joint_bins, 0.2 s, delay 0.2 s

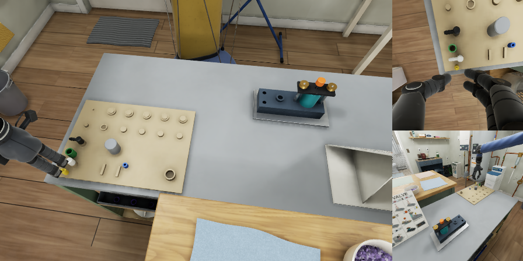R joints 103 49 -125 54 -73 21 41, 883 -709 106, 0 1 -100, 57 82 1, 27, tips 0 -25 177, 15 24 178, -15 24 178. Torso joints 674. Base. Camera 1214 -357 704, -47 11 -88, 26 96 -2

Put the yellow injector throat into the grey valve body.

126 128 128 128 129 128 128 45 128 128 128 128 128 128 128 128 128 128 128 128 128
